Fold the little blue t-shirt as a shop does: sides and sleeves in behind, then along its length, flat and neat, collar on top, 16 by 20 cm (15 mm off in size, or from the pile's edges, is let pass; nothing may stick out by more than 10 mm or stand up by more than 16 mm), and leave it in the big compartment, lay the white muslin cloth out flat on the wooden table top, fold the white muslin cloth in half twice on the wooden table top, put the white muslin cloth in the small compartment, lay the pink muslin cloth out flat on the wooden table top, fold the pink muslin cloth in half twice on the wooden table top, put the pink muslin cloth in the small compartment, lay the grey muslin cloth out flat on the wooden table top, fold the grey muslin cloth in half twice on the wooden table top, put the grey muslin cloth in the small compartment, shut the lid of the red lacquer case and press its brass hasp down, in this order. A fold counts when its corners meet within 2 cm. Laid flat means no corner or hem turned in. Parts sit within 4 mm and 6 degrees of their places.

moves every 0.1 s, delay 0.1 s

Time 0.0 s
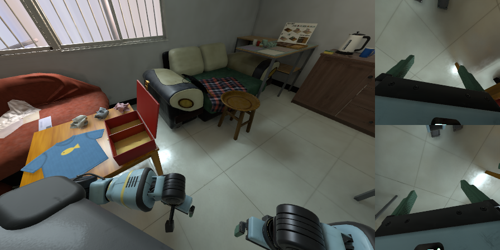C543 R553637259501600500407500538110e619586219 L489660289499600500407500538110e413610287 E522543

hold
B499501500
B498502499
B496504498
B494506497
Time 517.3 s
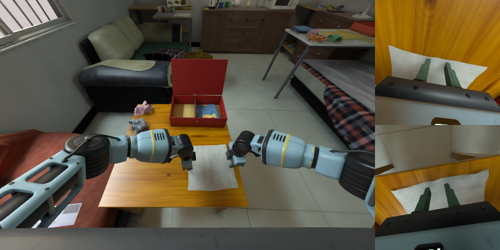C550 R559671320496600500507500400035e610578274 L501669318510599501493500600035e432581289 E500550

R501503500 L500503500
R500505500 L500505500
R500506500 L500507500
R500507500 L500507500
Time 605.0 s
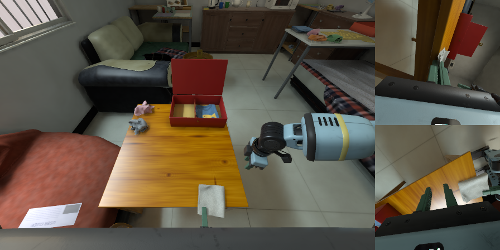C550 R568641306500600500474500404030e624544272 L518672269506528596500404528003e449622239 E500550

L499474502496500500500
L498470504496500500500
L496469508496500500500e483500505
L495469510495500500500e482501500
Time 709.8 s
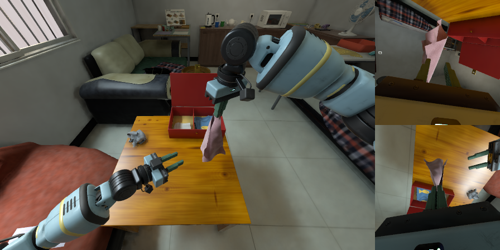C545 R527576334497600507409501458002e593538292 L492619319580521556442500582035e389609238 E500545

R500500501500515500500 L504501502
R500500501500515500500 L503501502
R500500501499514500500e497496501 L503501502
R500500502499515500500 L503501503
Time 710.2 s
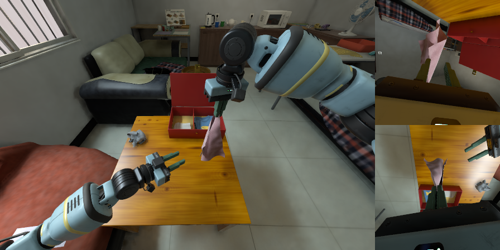C545 R527576335499600507402501479002e592538292 L494620320580521556443500582035e391609239 E500545

R500500502500515500500 L503501503
R500500501500515500500 L503501502
R500500500500515500500 L503501502
R499500501500514500500 L504501503
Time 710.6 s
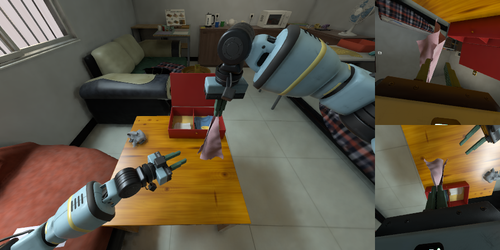C545 R527576335501600507400500502002e591538292 L495620321580521556443500582035e392610240 E500545

R499500501500513500500
R500500501500510500500 L502500502
R501500501500507500500
L501500500
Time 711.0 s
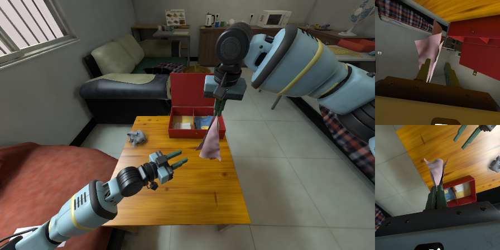C545 R527576336502600507402500518002e590538292 L496620322580521556443500582035e393610241 E500545

R500500500500501500500
hold
hold
hold
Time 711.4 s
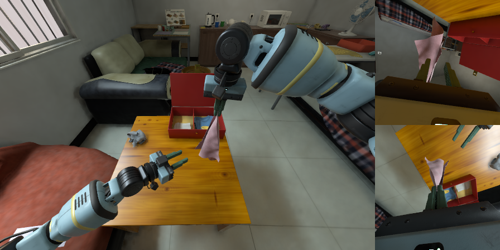C545 R527576336502600507402500519002e590538292 L496620322580521556443500582035e393610241 E500545

hold
hold
hold
hold
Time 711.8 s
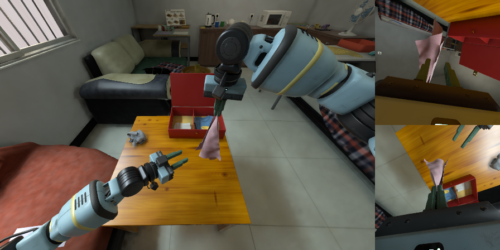C545 R527576336502600507402500519002e590538292 L496620322580521556443500582035e393610241 E500545

hold
hold
hold
hold
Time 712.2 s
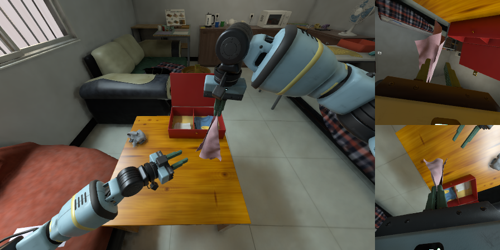C545 R527576336502600507402500519002e590538292 L496620322580521556442500582035e393610241 E500545

hold
L503501502
L507502505
L511504508
L515504509
L517505511
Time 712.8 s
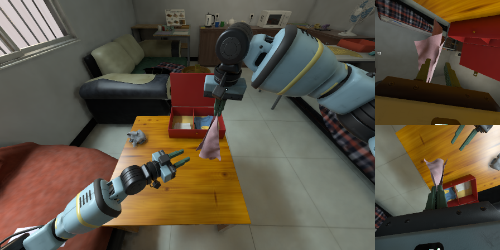C545 R527576336502600507402500519002e590538292 L500622324580521556442500582035e398612244 E500545

L518505511
L518505511
L517505512
L517505511
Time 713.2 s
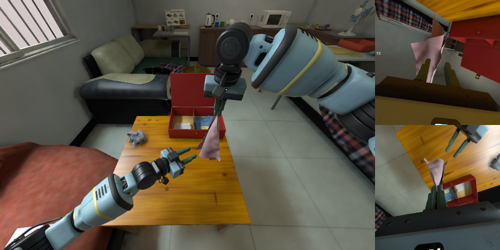C545 R527576336502600507402500519002e590538292 L508624329580521556443500582035e406614249 E500545

L515504510
L512504508
L508503506
hold
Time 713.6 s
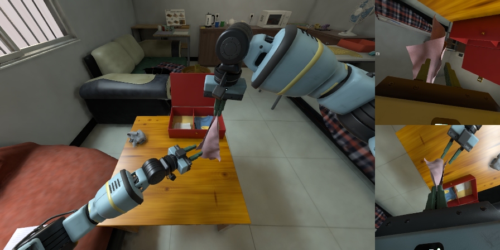C545 R527576336502600507402500519002e590538292 L514626333580521556443500582035e411614253 E500545

L501500500
hold
hold
L500500500500500500492
hold
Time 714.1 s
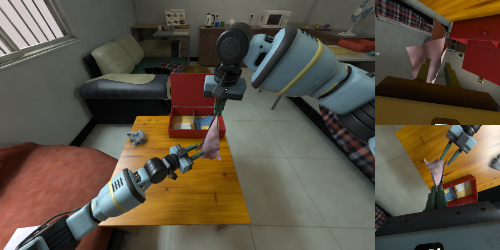C545 R527576336502600507402500519002e590538292 L514626334580521556443500582035e412614253 E500545

hold
hold
L500500500500500500491
hold
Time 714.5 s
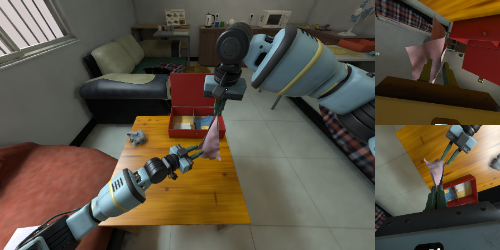C545 R527576336502600507402500519002e590538292 L514626334580521556443500582020e412614253 E500545

L500500500500500500492
hold
L500500500500500500491
hold
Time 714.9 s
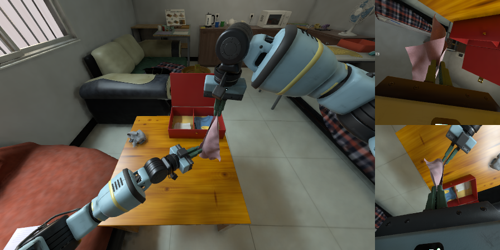C545 R527576336502600507402500519002e590538292 L514626334580521556443500582003e412614253 E500545

hold
hold
hold
hold
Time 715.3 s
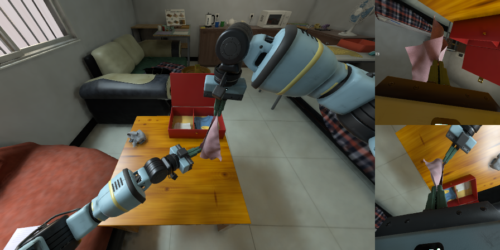C545 R527576336502600507402500519002e590538292 L514626334580521556443500582002e412614253 E500545

hold
hold
hold
hold
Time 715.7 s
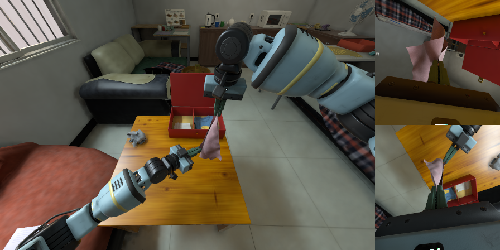C545 R527576336502600507402500519002e590538292 L514626334580521556443500582002e412614253 E500545

hold
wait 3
R502501501500498500500 L498499500500500501500
R505503502500494500500 L496497501499501503500
R508505503500490500500 L494496502497503506500
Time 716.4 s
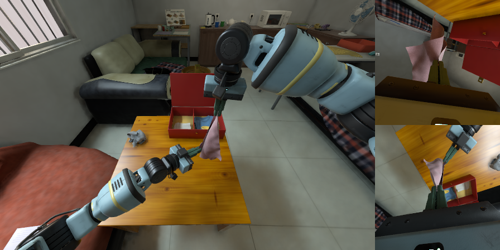C545 R528576336502600507401500516002e591538292 L514626334580522556443500582002e411613253 E500545

R510506504500488500500 L493494503496505508500
R511507504500486500500e510501496 L491493504495505509500
R512507505500484500500 L491492503495505509500
R512507505501484500500 L492492503496506509500
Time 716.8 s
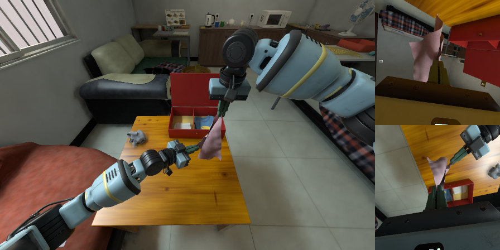C545 R532579338500600507400501496002e595539291 L510623335580535549448498585002e405605262 E500545

R511508505501485501500 L492493504495506509500
R511507505500485500500 L492493505495505509500
R511507504500484500500 L492493505495505510500
R511508504500484500500 L493492504495506510500
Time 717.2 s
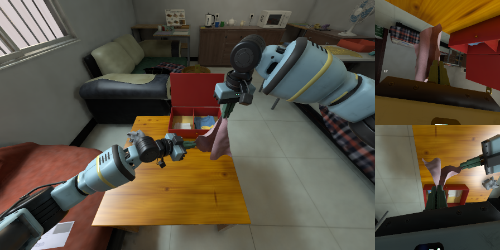C545 R537582340498600507404500472002e599542289 L507620337578549540455498589002e402596270 E500545

R511508505500484500500 L495492504496506509500
R510508505500484500500 L495493505496505509500
R510507505501485500500 L495493505495505509500
R510507505501485500500e506501497 L496492505495505510500
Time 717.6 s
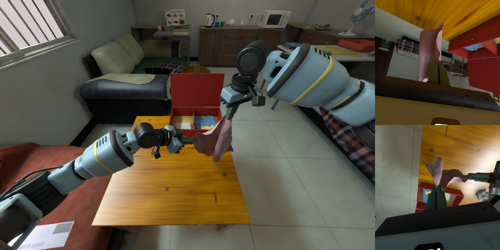C545 R542586342497600506413500450002e601544288 L504616339573562530463498593002e403588277 E500545

R509508505500484500500e505501497 L497492506496505510500
R509508505501484500500e504502498 L498493506497505510500
R509508505502485500500 L498493505498505511500
R509508505502485500500 L498493506499505512500
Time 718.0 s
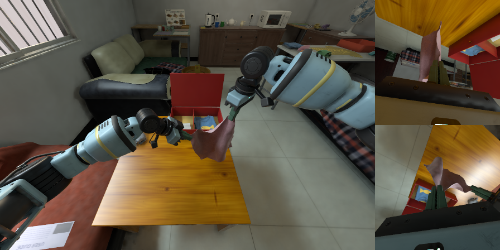C545 R546590344495600506428501431002e604545287 L503613341564574521471499596002e408581284 E500545

R509508505502484500500 L499492506500505512500
R509509505502484500500 L498492507500505512500
R508509505502485500500 L498492507500505512500
R508508505502485500500 L499492507500505512500
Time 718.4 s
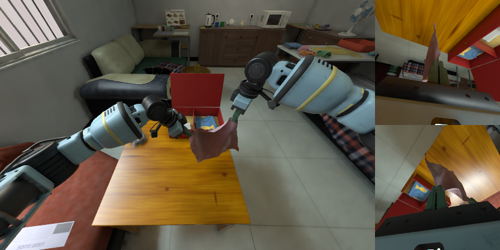C545 R550594346494600507446503416002e605547286 L502610344552584516478495598002e414573289 E500545

R508508505502484500500 L499493507500505512500
R508508505502484500500 L499493507500505512500
R508509505502485500500 L499493507500505512500
R507509505503485500500 L499492508500505512500
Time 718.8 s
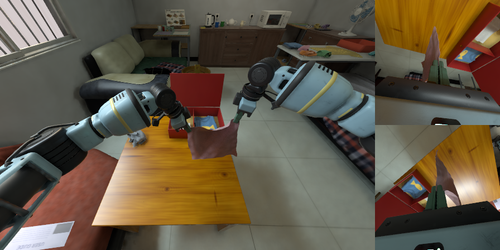C545 R553597348492599508468505405002e607550285 L502606347537592512487492599002e422565294 E500545

R507509504503484500500e504501498 L499492508500505512500
R507508504502485500500 L500493507499504512500
R506507504502487500500 L500494507500504511500
R504506504502489500500 L500495506500504508500
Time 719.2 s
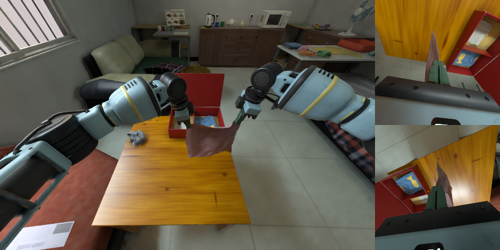C545 R557601350490599509491508401002e608550284 L502603350521597509496491600002e432558297 E500545

R503504503501493500500 L499496504500502505500
R502502501500497500500 L500498502500501503500
R500500500500499500500
hold
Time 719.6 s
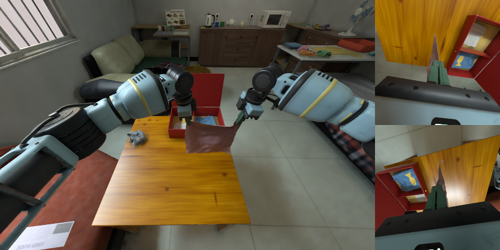C545 R558602351489599509500509400002e609551283 L501602352514599509500491600002e436556297 E500545

hold
R500500500
hold
hold
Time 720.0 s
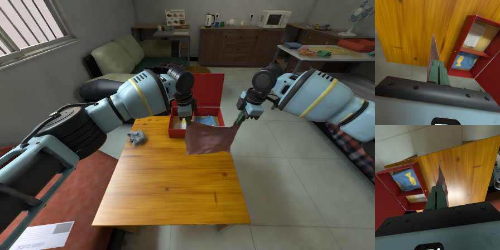C545 R558602351489599509500509400002e609551283 L501602352514599509500491600002e436556297 E500545

hold
hold
hold
hold
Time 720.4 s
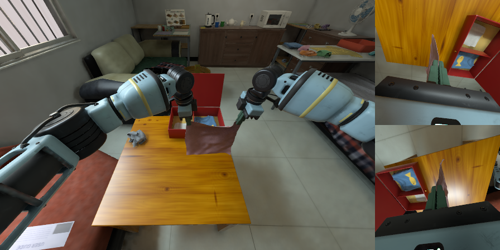C545 R558602351489599509500509400002e609551283 L501602352514599509500491600002e436556297 E500545

hold
R501504501501499501500 L499504501502500500500
R502509502503499503500 L498509502503500500500
R503515503505499506500 L497515503505500500500
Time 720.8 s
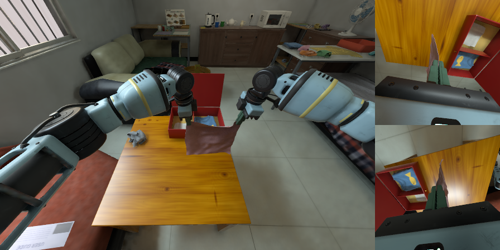C545 R558604351488599510501510400002e610552283 L501603352514598511500489599002e435557297 E500545

R504518503507499507500 L497519503507500500500
R503521501508499507500 L498521500507500500500
R502522499507499506500 L498521498507500500500e488510497
R501521494506500504500 L498521493507500500500
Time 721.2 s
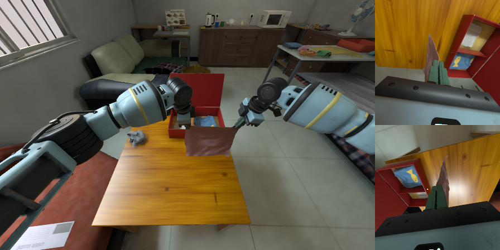C545 R559612352478596519501520402002e616559277 L500611353514597520499480598002e430562296 E500545

R501520489506500501500 L499520488506500500500
R501518485506500500500e514505485 L500518484505500500500
R501516483505501500500 L500516483505500500500
R502515481505501500500 L500514482505500500500
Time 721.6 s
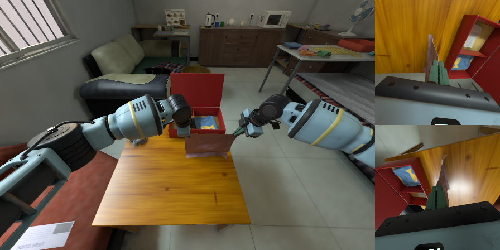C545 R559621347475593528500529404002e621562271 L500620347514595529499471596002e424567294 E500545

R501515480505500500500 L499514481504500500500
R501514481504500500500 L499514481504500500500
R501515482503500499500 L499515482504500500500
R501516483503500499500 L500516482503500500500
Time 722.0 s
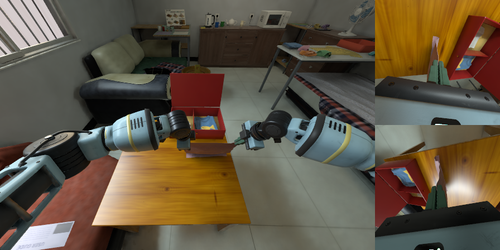C545 R559627338475591534500535406002e626565264 L500626339514593535499465594002e420572291 E500545

R501517483503500500500 L500516483503500501500
R502516483503501500500 L499516483503500501500
R501516483503501499500 L499516483503500500500
R501517483503500499500 L500516483503500500500e496508496
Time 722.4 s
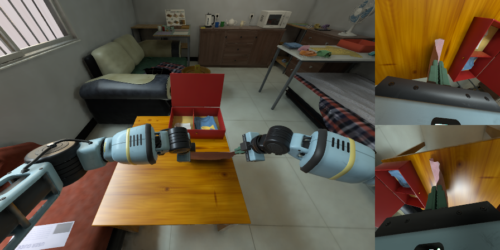C545 R559634330475589538500540408002e629568259 L500633332514591539500460592002e418577289 E500545

R501517483503500500500 L500516483503500500500
R502517484503500500500 L500516483503500500500
R501517484503500499500 L499516483503500500500
R501517483503500499500 L499516482503500501500
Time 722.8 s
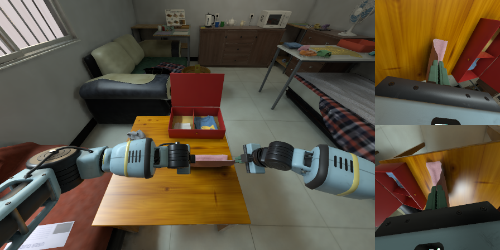C545 R559641323475587542501544410002e631571254 L500640324515589544500456590002e417582286 E500545

R502516483503501500500 L499516483503500501500
R502516483503501500500e503505490 L500516483503500500500
R501517483504500499500e503505491 L500516483504500500500
R501517483504500499500 L499516482504500500500
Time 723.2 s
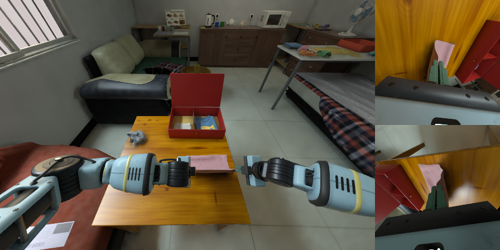C545 R559648315475585547500548412002e633573249 L500647316514587548500452588002e416587283 E500545

R502517483504501499500 L499516482504499500500
R502516483504501500500 L499516483504499500500
R502517483503500500500 L500516483504500501500
R502516485503500499500 L500515484504500501500e503509493
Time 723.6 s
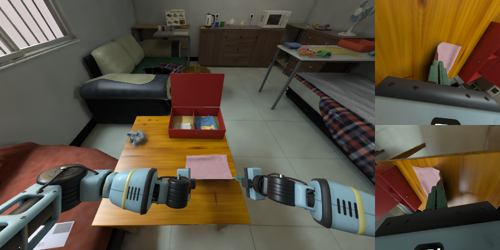C545 R559655307475582552500553415002e634577244 L500654309514584553499446584002e417593279 E500545

R502515486504501499500 L499514485503500500500e502508494
R501512489 L499511488502500500500
R501508492502500499500 L499508491
R502504497 L499503496501500500500
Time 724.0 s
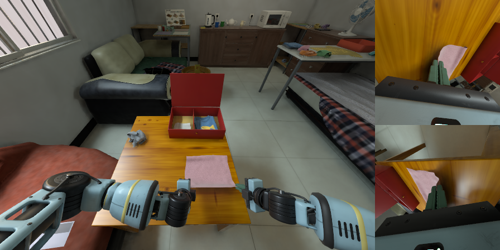C545 R559660302475580555500557418002e633580240 L500660302514581556500443582002e417597277 E500545

hold
hold
hold
R501502499501501499500 L499502499501499501500
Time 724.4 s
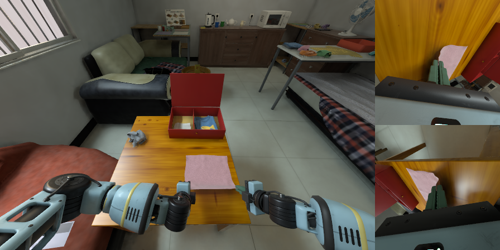C545 R559661301475579555501557418002e634580240 L500660302515581557500442582002e417597276 E500545

R501504498 L499505497
R501508495502502499500 L500508495502500501500
R501510494503502498500 L500509493503500500500
R500511492504501498500 L499510491504500500500
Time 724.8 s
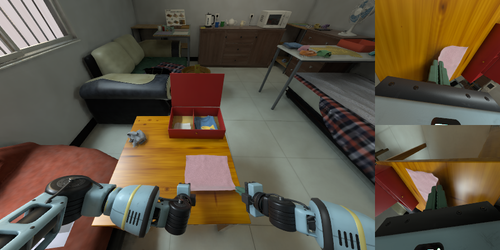C545 R559663299476578558500559420002e633583238 L500663300514580559500441580002e418599274 E500545

R500511491504501498500 L499511491504500500500
R501511490504502498500 L500510491505500500500
R501511491505501499500 L500510490505500501500
R501510491505501500500 L500510490505499501500
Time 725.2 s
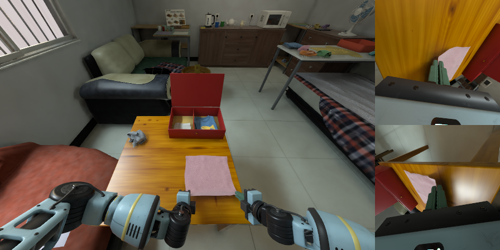C545 R558668295478575563500564423002e631587234 L500667296515575564500435576002e419603271 E500545

R501509491505501500500 L499510490504499500500
R501507493504500499500 L499507493504500500500
R501505495 L500504495e503502498
R501503498501500500500 L500502498e503500501
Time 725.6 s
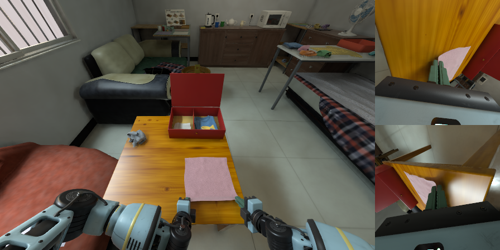C545 R558671291478571567500569428002e631590231 L500671292514572568500431572002e421606268 E500545

Le501499501
hold
L499500500
R501500500500501499507 L499500500501500500510
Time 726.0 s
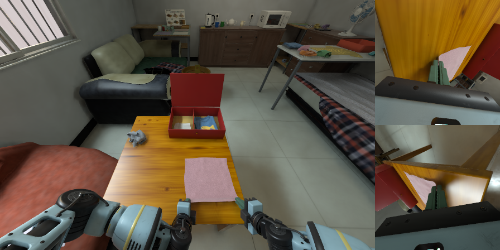C545 R558672291478570568500569428002e631590230 L500671292514571569500431572002e421606268 E500545

L499500500501500500507
R499500500500500500500
R499500500
R500500500500500500508 L501500500500500500508
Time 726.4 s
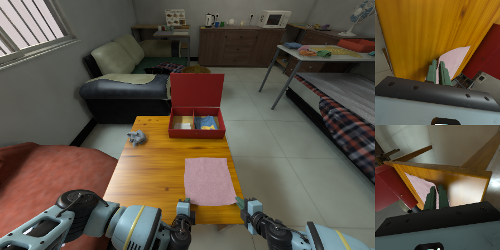C545 R559672291479570568500570428008e630590230 L500671292514571569500430572008e421606268 E500545

hold
hold
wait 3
R501496495 L499496496
R502492490 L498492490
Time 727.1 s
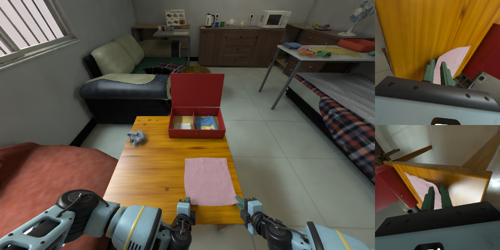C545 R559672291479570568500570428016e631590230 L500671291514571569500430572016e421606268 E500545

R504487487499500500500 L497487487499500500500
R506483489498500499506 L496483488497500500506
R508478496493501498500 L494478496493500500500
R510474505488502497505 L491475504488500501509e485482514
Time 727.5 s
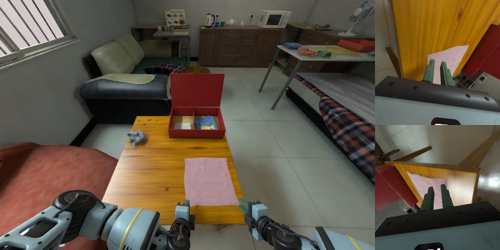C545 R561665286480573566501567426022e635584229 L498665286514573566500433574022e417605269 E500545

R511473511485503496500 L489476510485500501500e483477517
R511475514484503496505 L487478514484500500505e481476515
R509482516484502496500 L488484515484500500500e482478512
R507490518484502497506 L489491516484500500505e486480510
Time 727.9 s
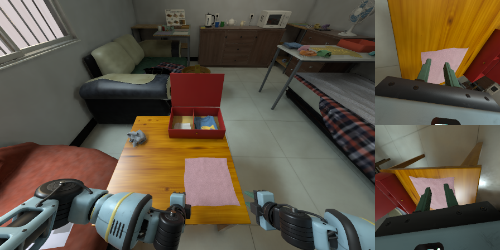C545 R566654291487586549500550413032e637575236 L493654291514586549500451587032e409595275 E500545

R505496520484501497500 L490497519484500500500e489482509
R504498522484501498505 L491499522484500500506e492483509
R503500525483501498500 L491501525484500500500e496484509
R503502528483500498505 L492502528484500500505
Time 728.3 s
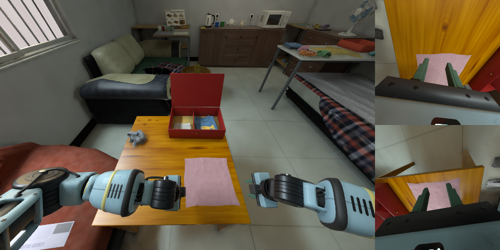C545 R569653300492596527500527404043e633575247 L489653300514595526500473596043e406587279 E500545

R501503530485500498500 L493504530485500500500
R501503529486501498500e478503532 L494504530486500500500
R500503523489501499500e481502526 L495504524489500500500
R499502516493500499500e486502518 L497503517493500499500
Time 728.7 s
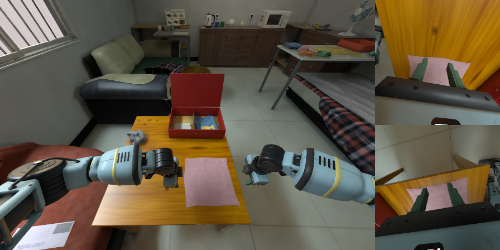C545 R570654313496600505500505400048e624576260 L486654313514599505500495600048e409584283 E500545

R500502508 L498502507497500500500
R500500503499500500503 L499500502499500500503
L500500500500500500500
hold
